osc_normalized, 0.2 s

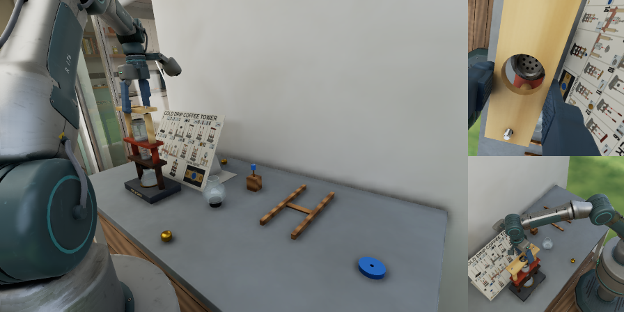R 537 398 316, -3 -4 -100, 98 -18 -2, 57. Base. Camera -23 -320 423, 79 51 -34, 52 -85 -7

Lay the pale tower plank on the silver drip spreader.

[0.000, -0.004, -0.031, 0.000, 0.000, 0.000, -0.09, 0.000, 0.000, 0.000]
